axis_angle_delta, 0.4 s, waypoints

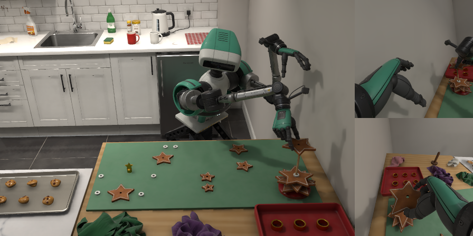R 756 -313 245, 44 13 -89, 28 -96 0, 44, tips 17 8 125, 15 87 125, 6 45 63, -10 43 56, -22 42 51. L 547 4 391, 51 -38 -77, -85 -6 -53, 96, tips 15 12 123, 21 -106 124, 4 -106 125, -12 -107 122, -28 -104 102. Base. Camera 1371 -1542 1093, -63 61 -49, 70 71 -3

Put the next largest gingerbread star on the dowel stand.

right position: 0.6 0.7 -0.4; rotation: -0.81 -0.06 -0.58 0.4; gripper: 2.9; thumb: 0.0 1.9 -0.1; index: 0.1 -1.8 0.0; middle: 0.0 -0.1 0.0; ring: 0.0 -0.1 0.1; little: 0.0 0.0 0.0
left position: -0.1 -0.1 0.0; rotation: -0.99 0.08 0.13 0.3; thumb: 0.0 0.0 0.0
base: 0.0 0.0 0.0
